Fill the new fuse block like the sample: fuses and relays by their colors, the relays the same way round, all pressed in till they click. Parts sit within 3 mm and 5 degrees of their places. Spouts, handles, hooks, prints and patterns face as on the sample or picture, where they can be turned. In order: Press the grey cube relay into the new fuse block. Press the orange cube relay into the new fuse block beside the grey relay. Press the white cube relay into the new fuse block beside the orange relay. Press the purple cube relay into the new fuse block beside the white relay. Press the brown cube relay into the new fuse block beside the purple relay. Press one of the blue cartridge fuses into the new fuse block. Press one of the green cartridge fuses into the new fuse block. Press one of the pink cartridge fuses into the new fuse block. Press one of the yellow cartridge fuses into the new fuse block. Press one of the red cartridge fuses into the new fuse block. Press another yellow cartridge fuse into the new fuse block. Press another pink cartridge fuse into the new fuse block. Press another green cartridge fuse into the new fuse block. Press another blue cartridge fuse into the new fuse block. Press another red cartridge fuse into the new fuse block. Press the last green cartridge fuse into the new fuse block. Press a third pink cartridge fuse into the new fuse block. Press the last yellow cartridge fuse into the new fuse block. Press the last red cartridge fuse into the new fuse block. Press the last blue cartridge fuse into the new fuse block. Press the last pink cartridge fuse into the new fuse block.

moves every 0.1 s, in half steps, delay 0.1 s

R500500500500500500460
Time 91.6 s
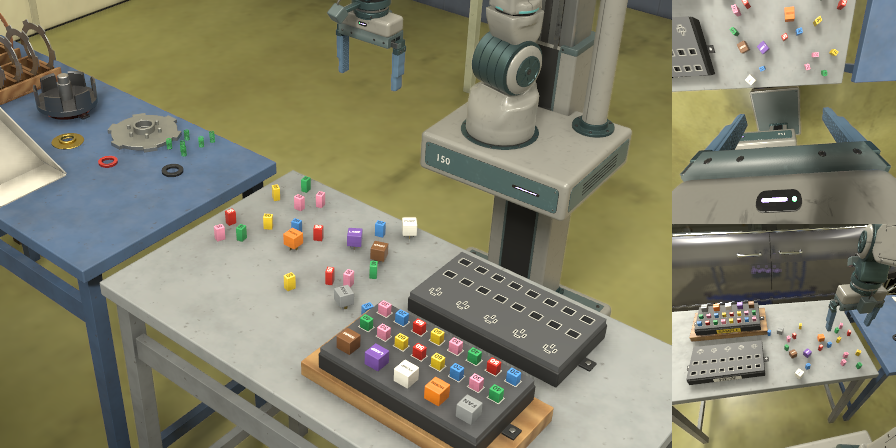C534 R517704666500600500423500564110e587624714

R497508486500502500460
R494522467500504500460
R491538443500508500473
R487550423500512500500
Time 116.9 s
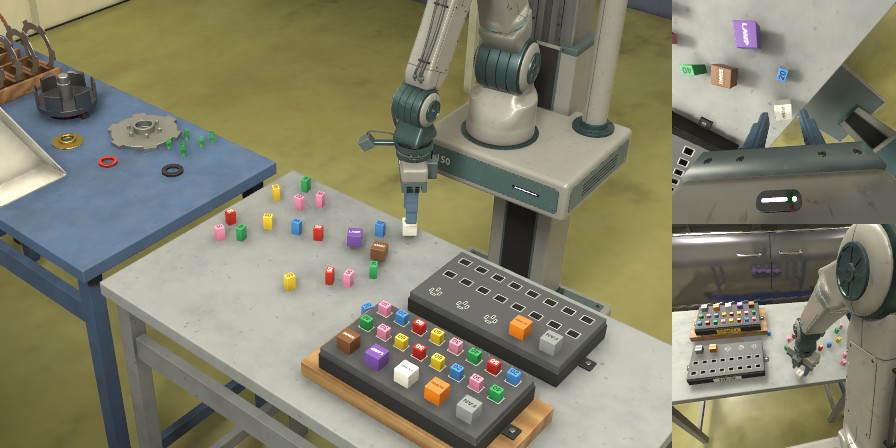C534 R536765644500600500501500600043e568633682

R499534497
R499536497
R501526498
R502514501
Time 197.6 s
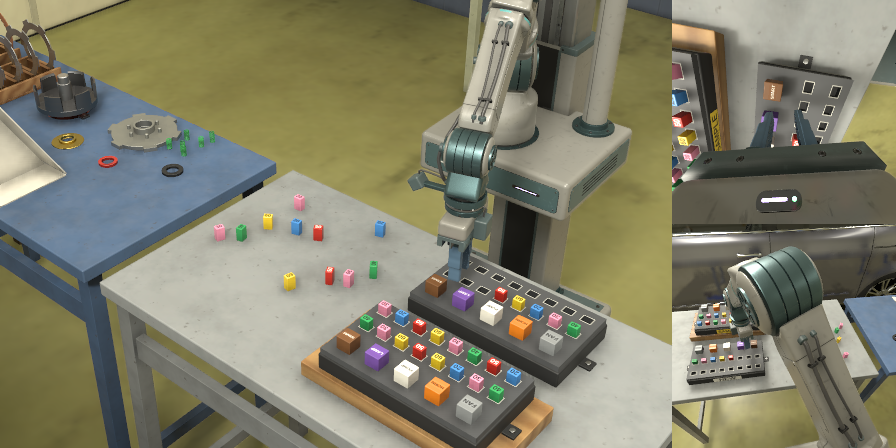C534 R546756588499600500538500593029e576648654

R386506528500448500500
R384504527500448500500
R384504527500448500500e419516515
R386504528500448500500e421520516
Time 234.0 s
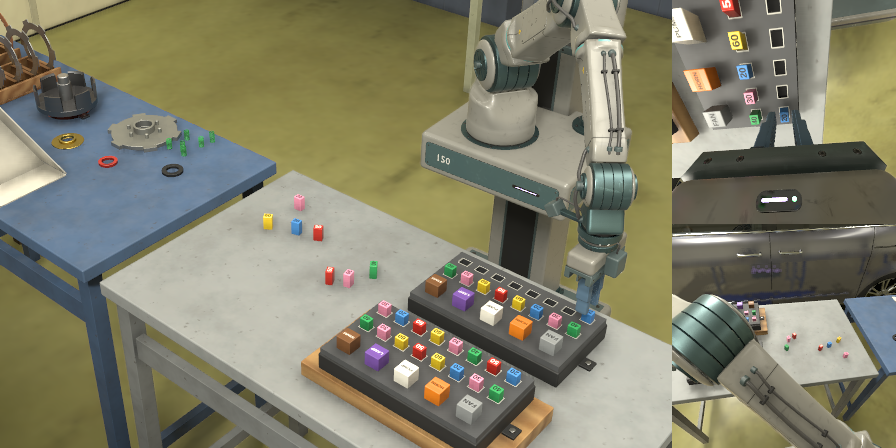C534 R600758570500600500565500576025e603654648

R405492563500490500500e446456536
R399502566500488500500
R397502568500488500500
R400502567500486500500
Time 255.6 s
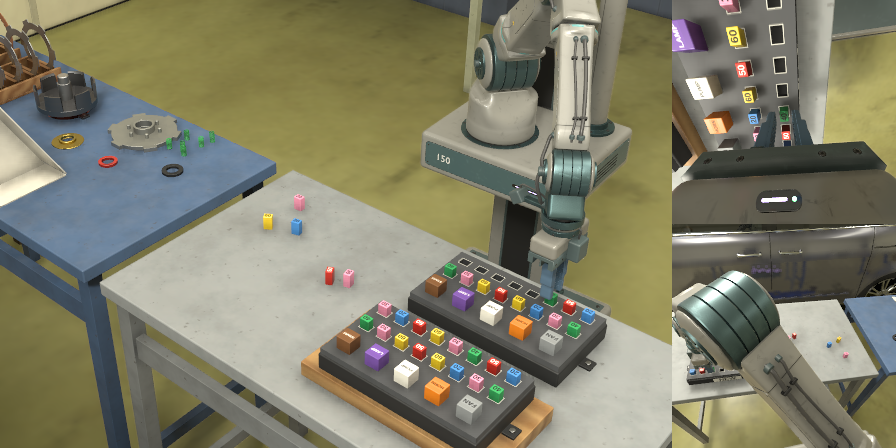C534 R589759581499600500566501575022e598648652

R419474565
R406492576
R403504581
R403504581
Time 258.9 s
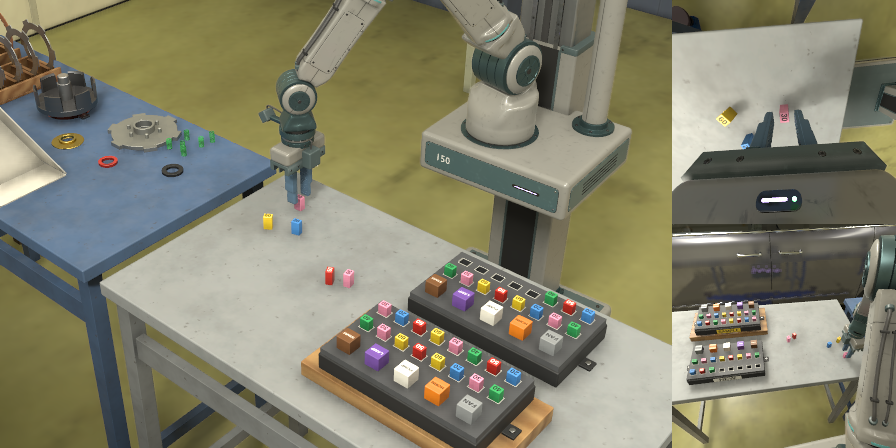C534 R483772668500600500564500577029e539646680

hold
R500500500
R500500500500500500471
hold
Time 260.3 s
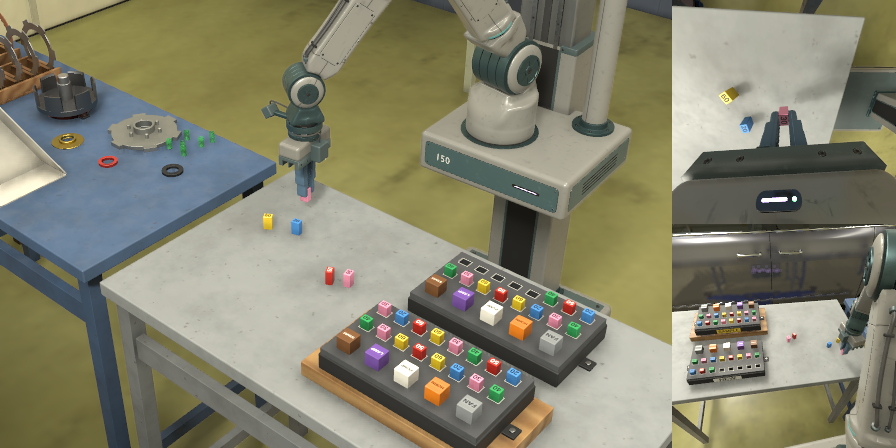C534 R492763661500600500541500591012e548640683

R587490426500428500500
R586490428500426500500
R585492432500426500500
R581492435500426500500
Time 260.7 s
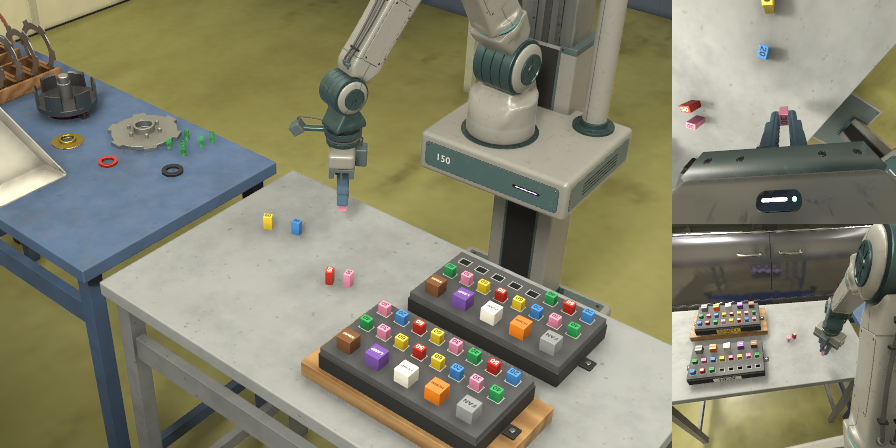C534 R511761645499600500488500599012e557636682

R579492435501426498500
R579490435501428498500
R577492437498428499500
R576492438498426499500
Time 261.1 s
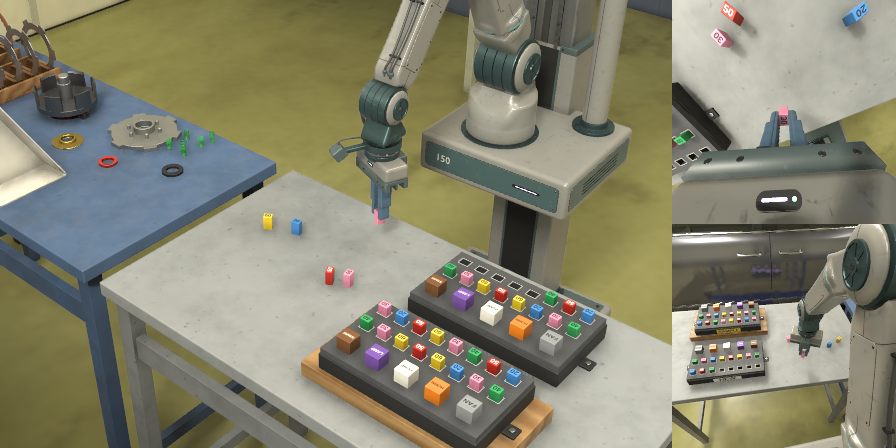C534 R526759633500600501443499582012e562635680

R575492437500426500500
R577492437500428500500
R577492437500428500500
R576492438498426499500
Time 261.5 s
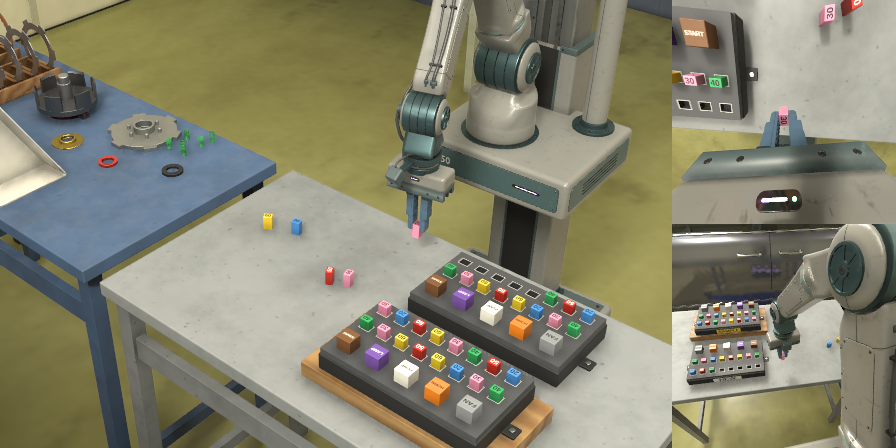C534 R544757618500600500406500534012e565636676

R579492435498426499500
R580492433500428500500
R583492433500428500500
R585492432500426500500e501520464
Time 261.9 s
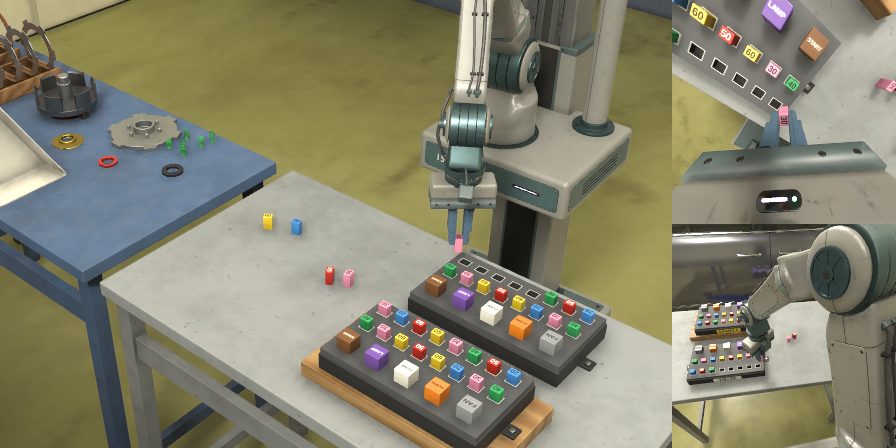C534 R559756606500600500401500487012e567639669

R588490429498426499500
R587492426498430499500
R579504435498440499500
R564514449500454500500
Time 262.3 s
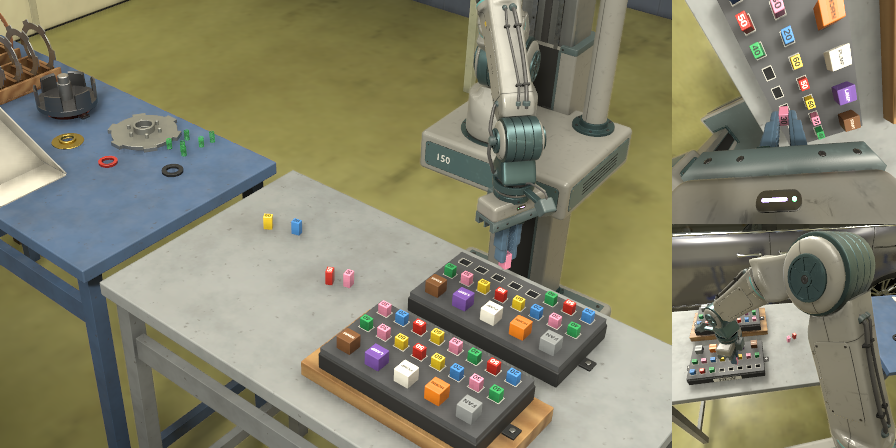C534 R577754590500600500421500439012e568645660

R538524470500472500500
R516530487498488499500
R502524497498496499500
R500512500
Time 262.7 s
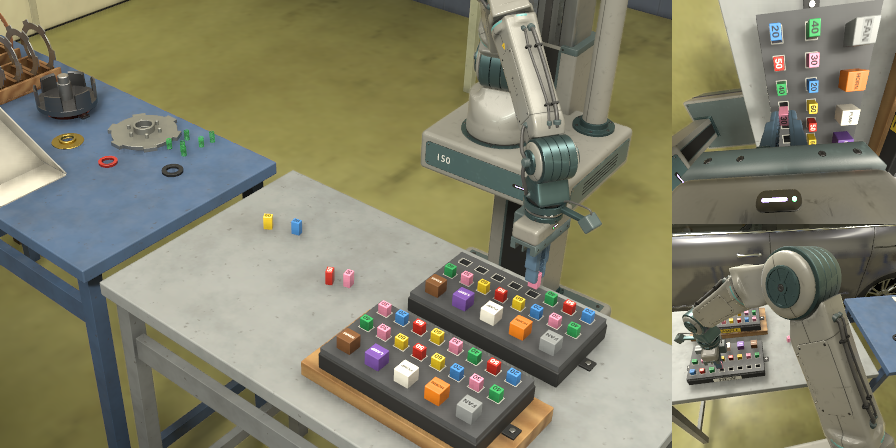C534 R584760585500600500434500425012e568649654

hold
hold
hold
hold
R499504502
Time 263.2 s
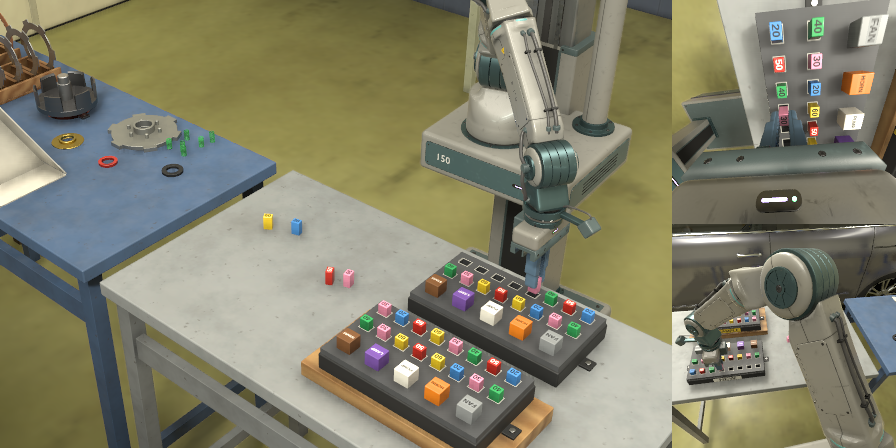C534 R584761585500600500434500425012e569649654

R498510503502502501500
R499514502
R500516500
R500524500
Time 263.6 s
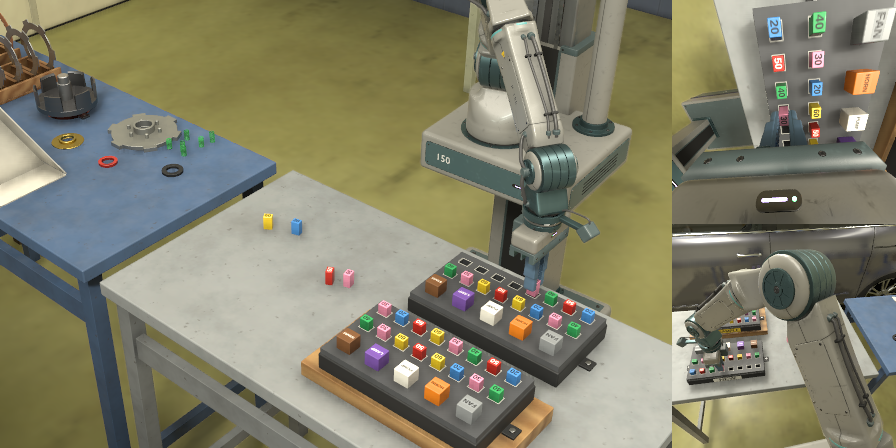C534 R584763585500600501433500426012e569651653

R499530502
R499532502
R499534502
hold
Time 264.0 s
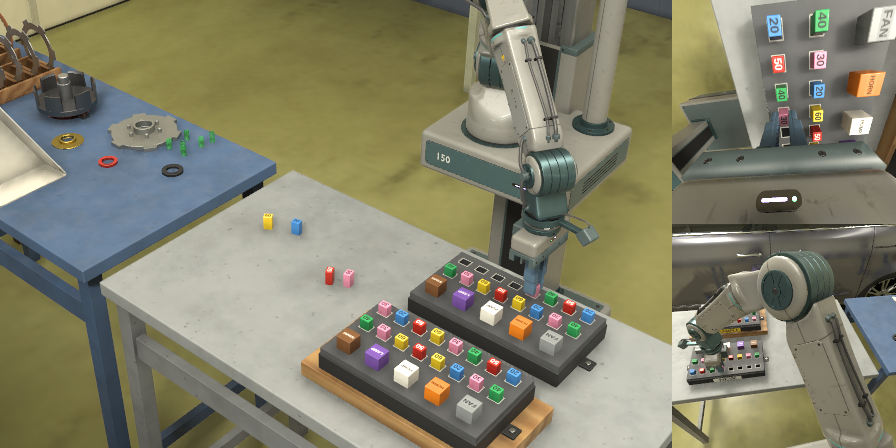C534 R584765585500600500433500426012e569651651

hold
R499518502
R499508502
R499504502
R499498502
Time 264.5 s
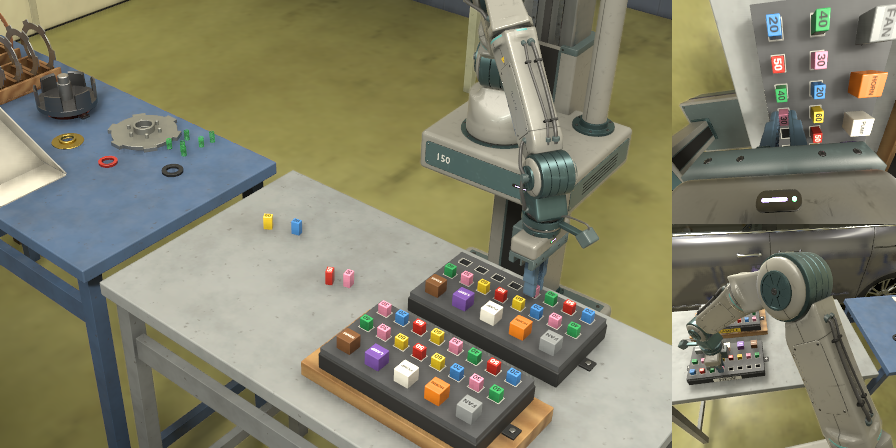C534 R584765585500600500433500426012e569651652

hold
hold
R499498502500500500510
hold
hold
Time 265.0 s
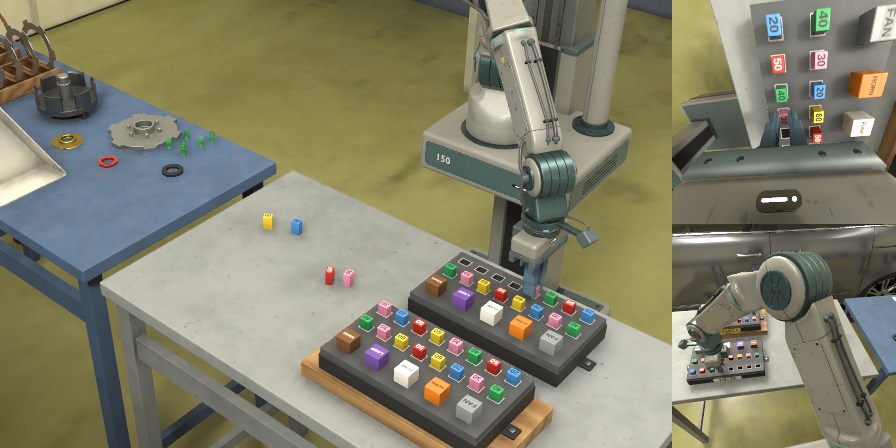C534 R584765585500600500433500426022e569651652

hold
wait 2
R500484500
R494466501500502500500
R470456516500518500500
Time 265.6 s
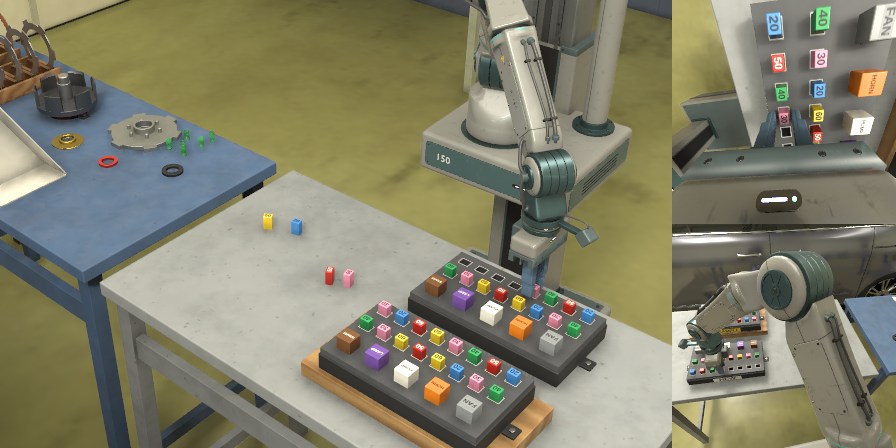C534 R584763585500600500433500426022e569650654

R440460534500534500507
R414476550500548500500
R400494557500556500500
R396504559500562500500
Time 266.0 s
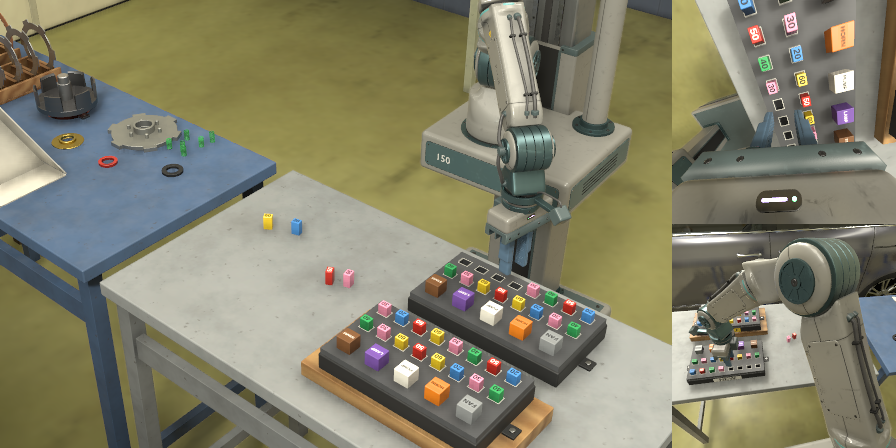C534 R570756593500600500415500447029e565643664

R394504558500564500500
R395502561500568500500
R393502560501570498500
R395504561503570499500
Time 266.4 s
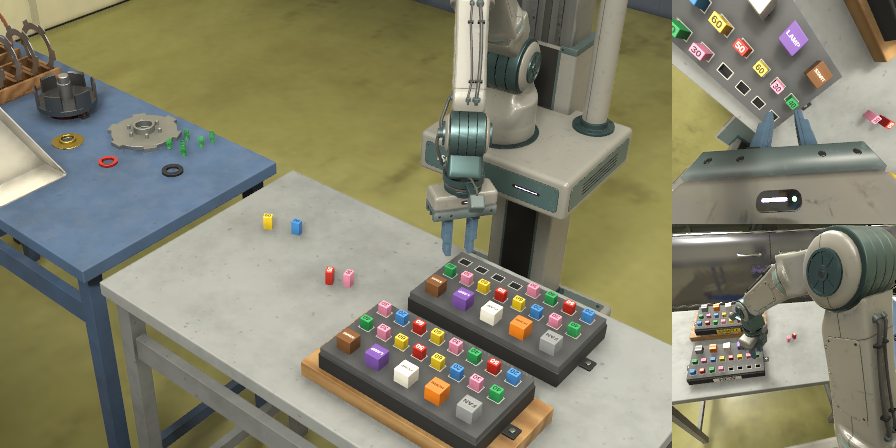C534 R548757606500600500400500493029e561639671

R394504558502570501500
R396504560500572500500
R395502561500572500500
R393504560502572501500
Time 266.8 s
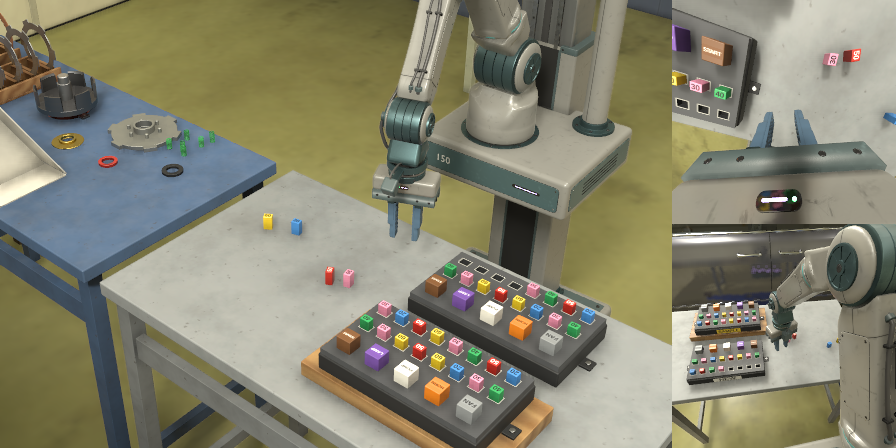C534 R525758619501600500410501544029e556639676

R394504558502572501500
R396504559500570500500
R395502561500570500500
R393502560500568500500
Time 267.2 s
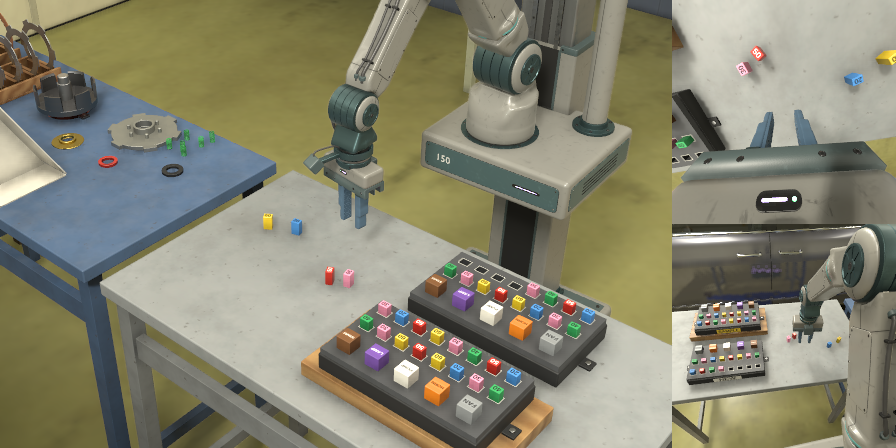C534 R503758632501600500445500584029e549641678

R394504558500564500500
R396504559501562503500
R399506559502558501500
R412514551500548500500
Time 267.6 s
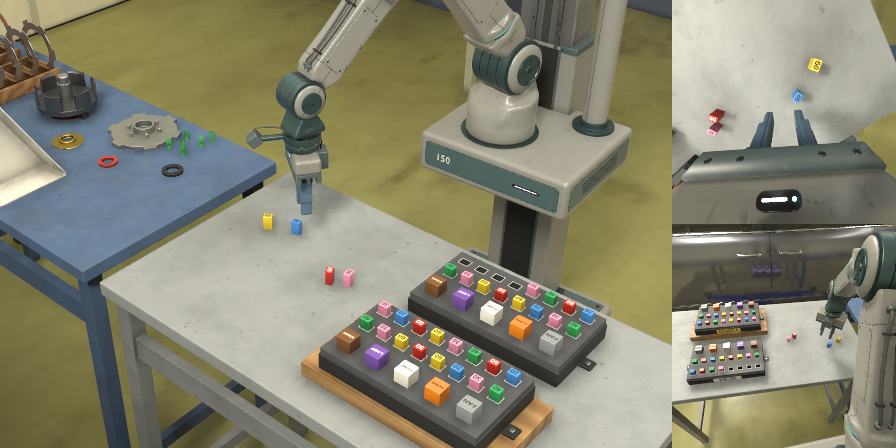C534 R481759645500600500490500600029e539647679

R430524539500538500500
R460530523499524502500
R483532510501510503500
R496522502
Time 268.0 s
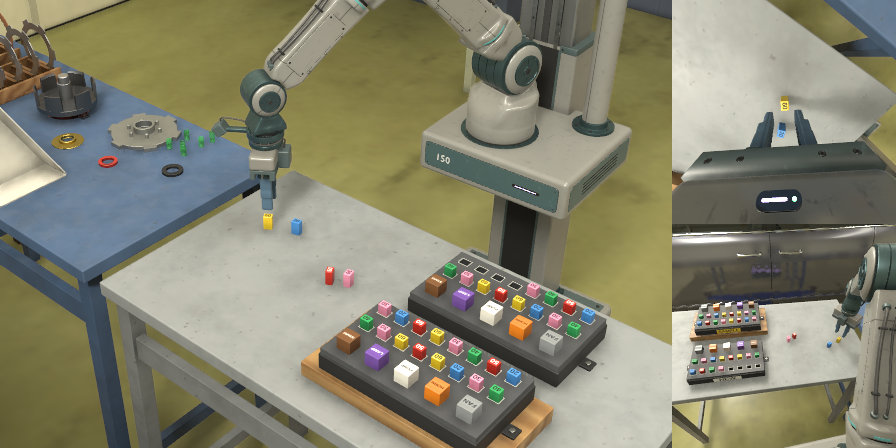C534 R468764652500600500515500599029e532652678

R498512499500500500500
hold
hold
hold
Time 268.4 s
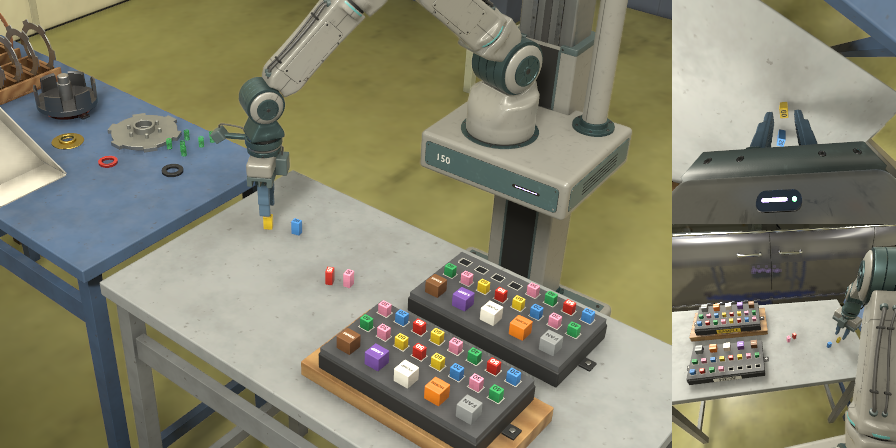C534 R467767652500600500515500599029e532653678

R501516498
R500530500
R500532500
R500524500
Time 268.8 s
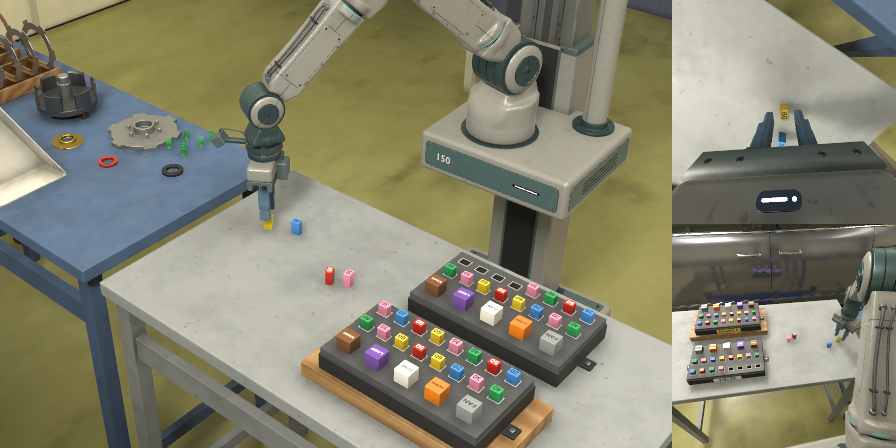C534 R468771652500600500515500599029e530655677

hold
R500504500
hold
R500500500500500500471
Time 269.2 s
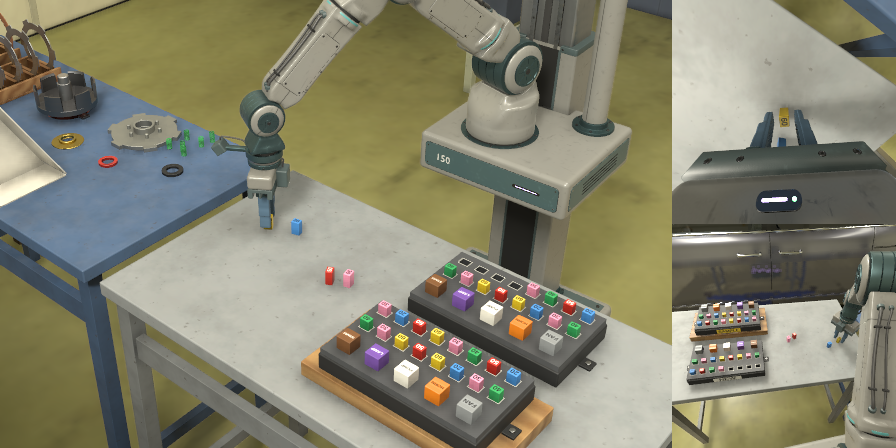C534 R468773652500600500515500599029e529656676

hold
hold
hold
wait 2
R500484500
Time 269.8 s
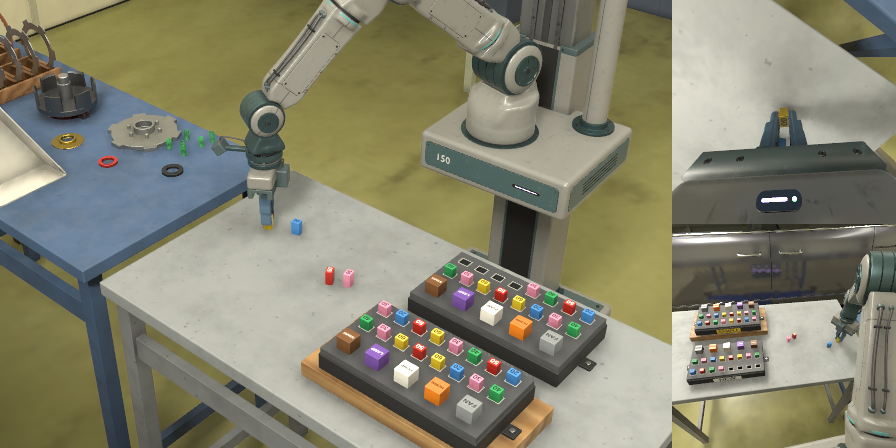C534 R468773652500600500515500599012e529656676

R504466498500496500500
R526446487500480500500
R554436471500462500500
R584446456500446500500
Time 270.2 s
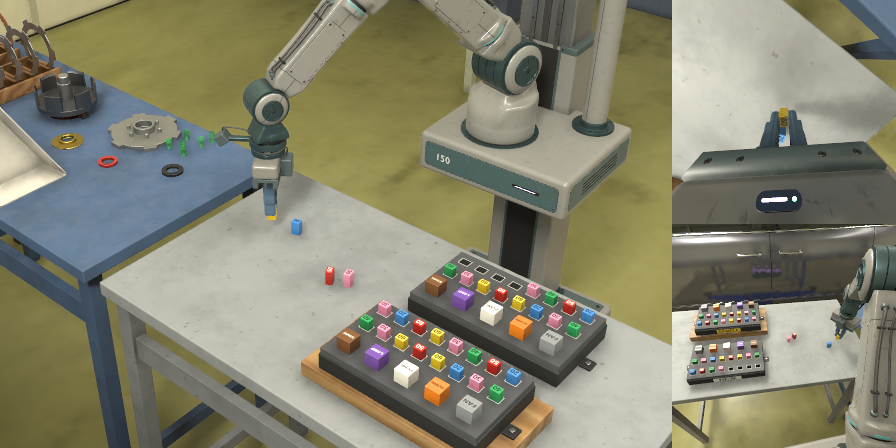C534 R475761648500600500496500600012e536649678

R602466444500436500500
R611480438500430500500
R614486437500428500500
R615488438500426500500
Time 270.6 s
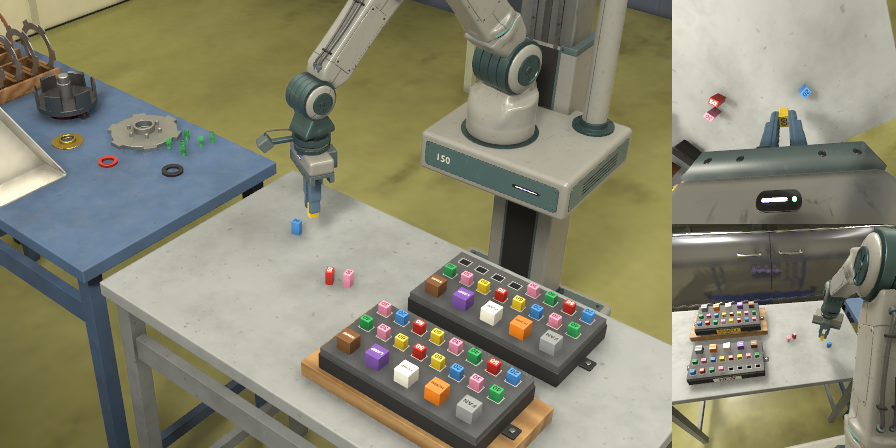C534 R496757636500600500452500588012e548641679

R614490437501422498500
R612490439501422498500
R611490438500422500500
R611488438500422500500
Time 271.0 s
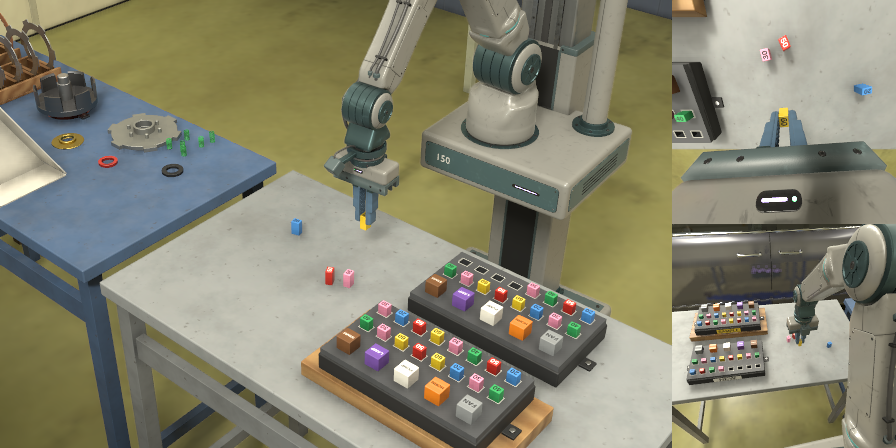C534 R523755621500600500409500541012e556638678

R612488439500420500500
R612490439498422499500
R612490439498422499500
R612488439500424500500e513506477
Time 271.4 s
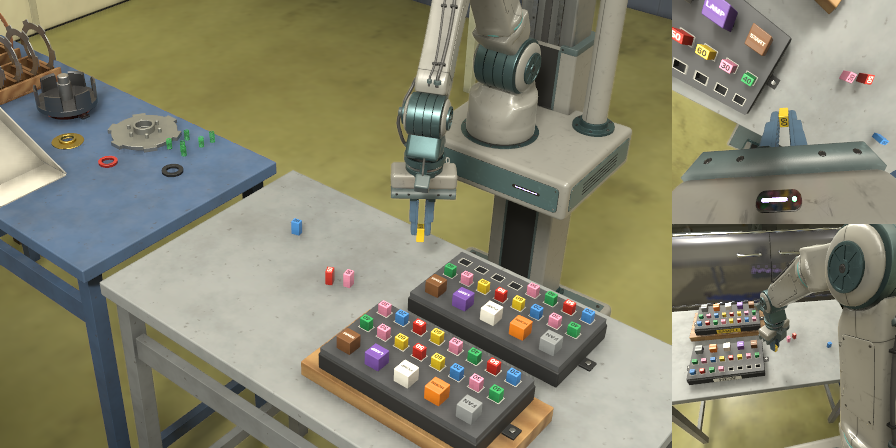C534 R544753609500600500400500491012e562637675

R612490439500426500500e512512472
R611494438500430500500
R611500438500434500500
R594516448498446499500
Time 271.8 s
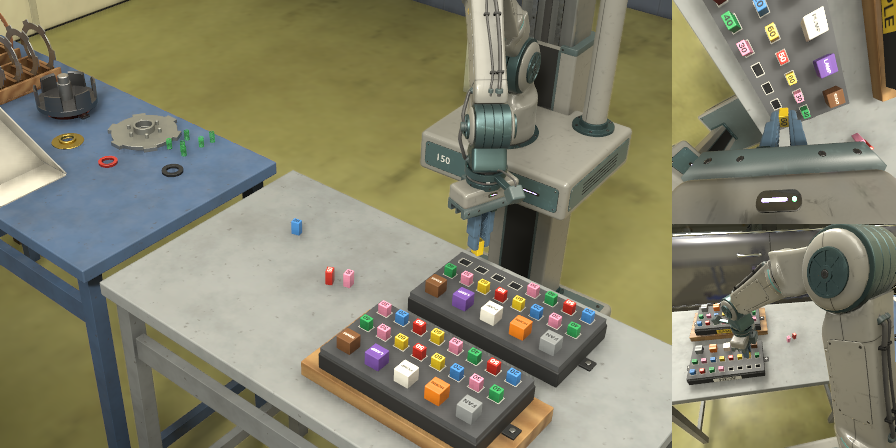C534 R568752596499600500419500442012e565641667

R570532461499458497500
R539538478499474497500
R516536491500488500500
R503524499
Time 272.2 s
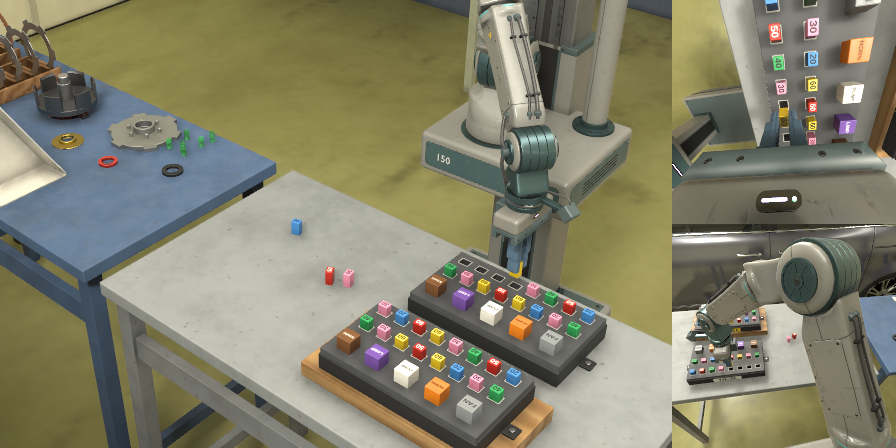C534 R578759590500600500433500425012e566646659

R500512500
R500504500
hold
hold
R500506500
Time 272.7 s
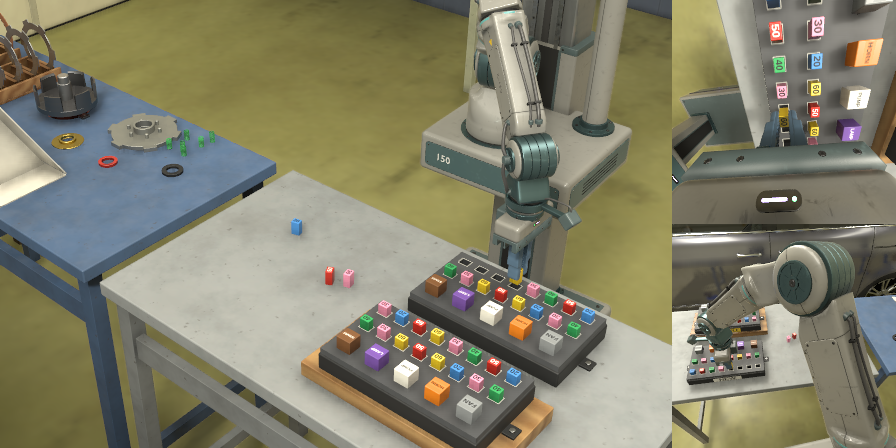C534 R578761590500600500433500425012e566647658

R500512500
R500516500
R500516500
R500524500
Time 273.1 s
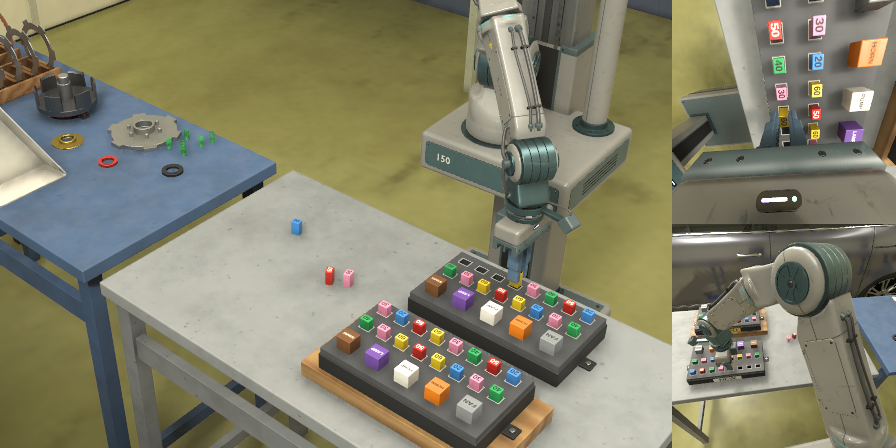C534 R578763590500600500433500425012e566648657

R500532500
R500532500
R498534499
hold
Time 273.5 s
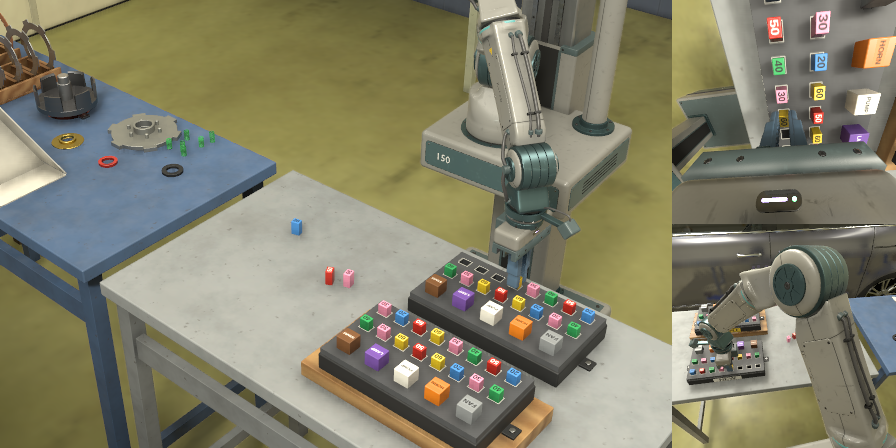C534 R578765590500600500433500425012e566649655

hold
R500518500
R500510500
R500504500
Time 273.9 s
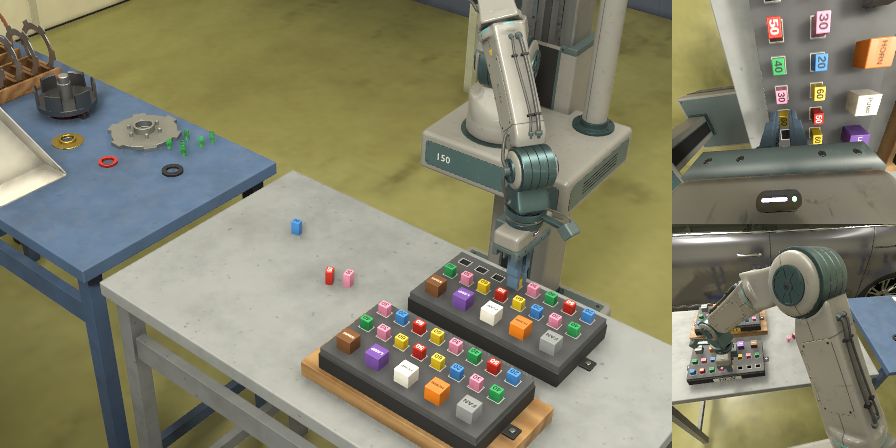C534 R578765590500600500433500425012e566649655

R500498500
hold
hold
R500498500500500500510
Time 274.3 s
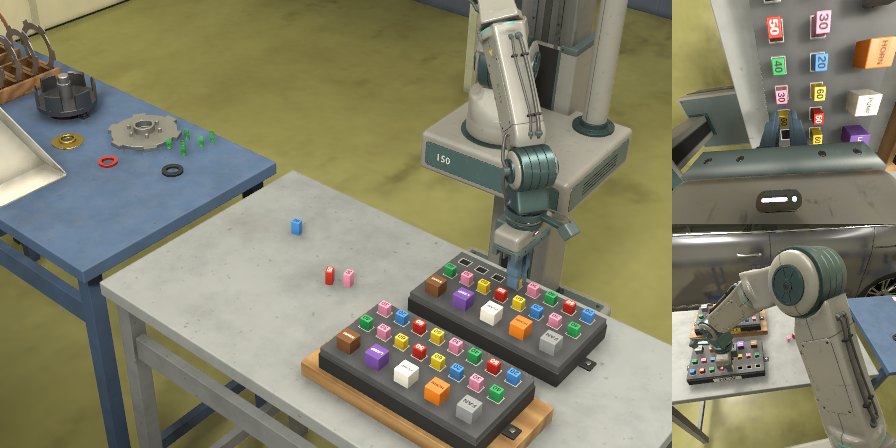C534 R578765590500600501433500425012e566649656

hold
hold
hold
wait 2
R500482500
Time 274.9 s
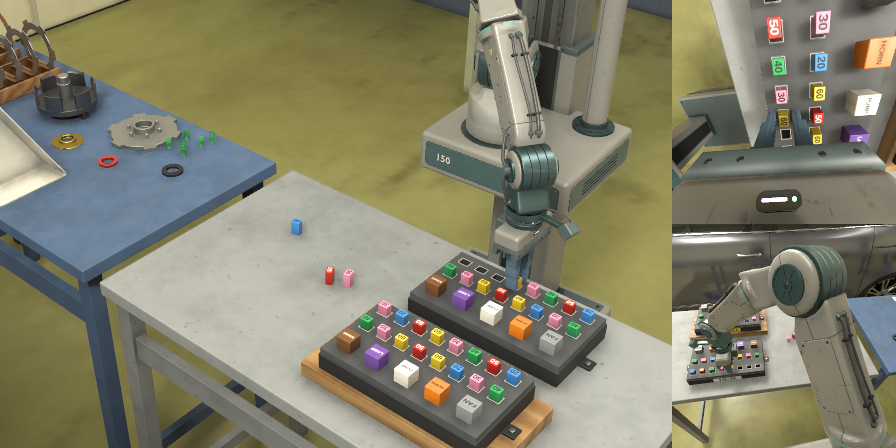C534 R578765590500600501433500425022e566649656

R494466501500502500500
R465458508500512500500
R431462516500524500503
R403478521500536500500
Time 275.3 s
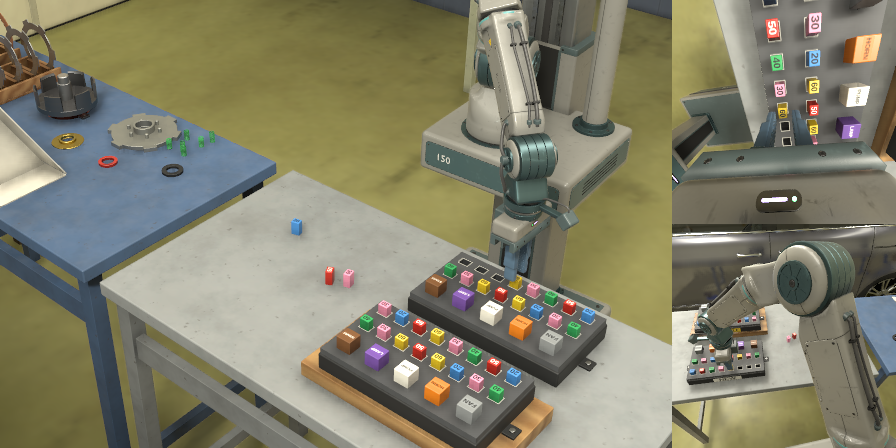C534 R573758591500600501429500429022e564645661

R386494524500542500500
R381506525500544500500
R381506525500546500500
R383506526500548500500
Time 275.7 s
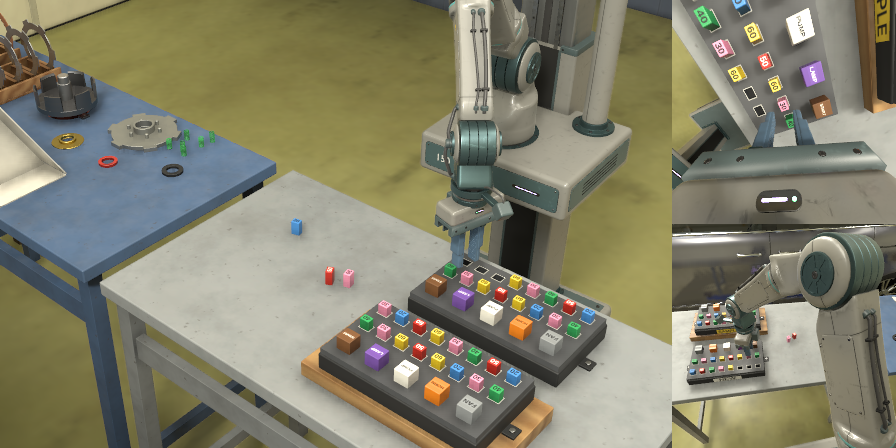C534 R546757597500600500409500458025e557644666

R381506525500550500500
R381506525500548500500
R382504523500548500500
R381506525500546500500
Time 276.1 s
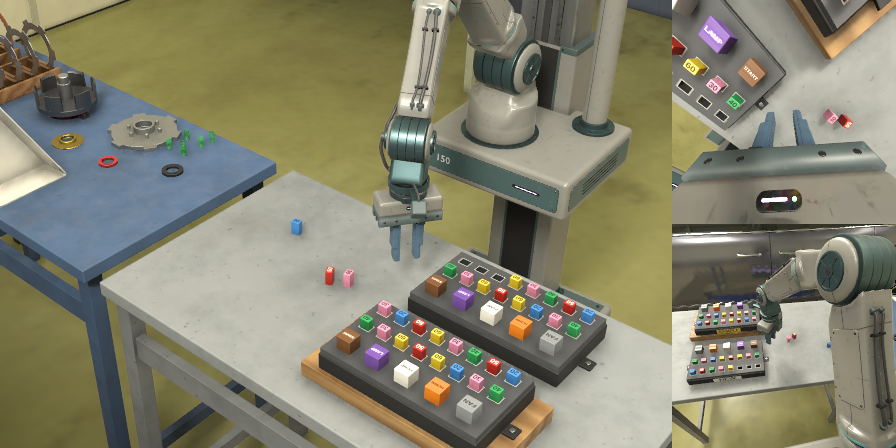C534 R524758602500600500401500489025e549647668

R384508524499542502500
R400516521499536502500
R423524517500528500500
R454530510500516500500
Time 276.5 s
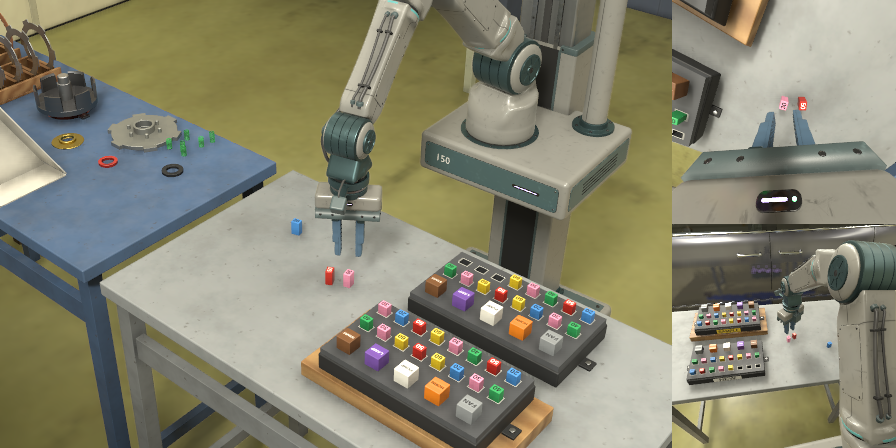C534 R502761607500600500402500518025e540653668

R481532504
R496522499499502502500
R500512500
hold
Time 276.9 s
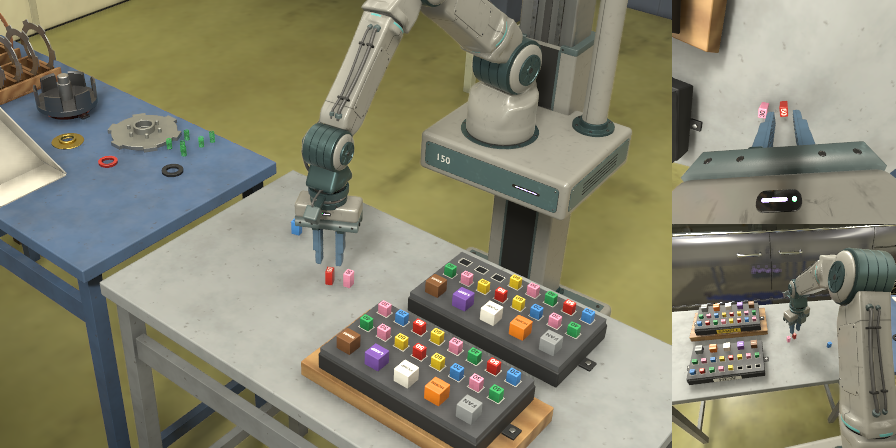C534 R497766608500600500403500523025e538656666

hold
R500500500
hold
R500502500
R500516500500502500500
R500530500
